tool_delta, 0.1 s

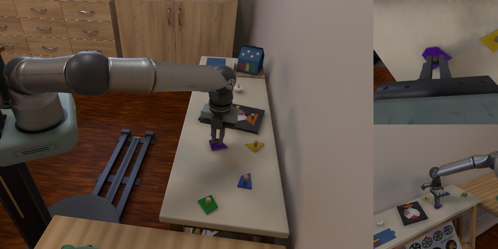R 101 595 715, 0 100 0, 95 0 -31, 13. Base. Camera 621, 0 60 80, 100 0 0

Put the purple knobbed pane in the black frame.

R500500492500500501496 B500500500
